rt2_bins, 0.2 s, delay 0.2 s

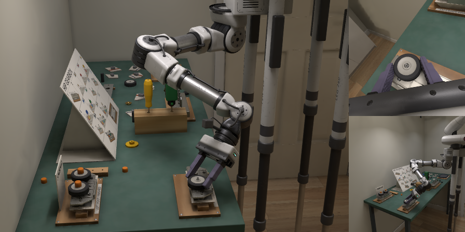R 407 547 75, 61 49 -62, 63 -77 0, 55. Base. Camera 551 1685 781, -6 -91 -41, -100 8 -1

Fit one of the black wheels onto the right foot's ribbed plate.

0 128 128 128 128 128 128 93 128 128 128
